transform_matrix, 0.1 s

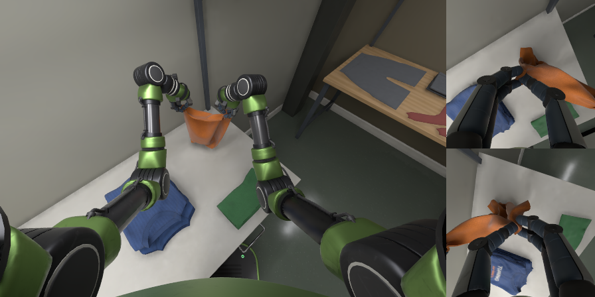R 657 -15 1123, 25 3 -97, -40 -91 -13, 0, tips 0 -13 144, 12 1 145, -12 0 145. L 690 181 1124, 30 7 -95, 14 -99 -3, 0, tips 0 5 145, 12 -5 147, -12 -4 147. Base. Head 0 57. Camera 105 1 1705, 54 0 -84, 0 -100 0
right matrix: 0.883 -0.398 0.249 0.657 -0.418 -0.908 0.033 -0.015 0.213 -0.133 -0.968 1.123; gripper: 0.000; thumb: 0.000 -0.013 0.144; index: 0.012 0.001 0.145; middle: -0.012 0.000 0.145
left matrix: 0.944 0.138 0.299 0.690 0.123 -0.990 0.066 0.181 0.305 -0.025 -0.952 1.124; gripper: 0.000; thumb: 0.000 0.005 0.145; index: 0.012 -0.005 0.147; middle: -0.012 -0.004 0.147
base: 0.000 0.000 0.000
head: 0.001 1.000

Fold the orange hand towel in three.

right matrix: 0.885 -0.389 0.256 0.670 -0.406 -0.914 0.018 -0.038 0.227 -0.120 -0.966 1.160; thumb: 0.000 0.013 0.129; index: 0.012 -0.018 0.134; middle: -0.012 -0.020 0.133
left matrix: 0.936 0.189 0.295 0.693 0.183 -0.982 0.048 0.162 0.299 0.009 -0.954 1.161; thumb: 0.000 -0.023 0.127; index: 0.012 0.019 0.134; middle: -0.012 0.020 0.134
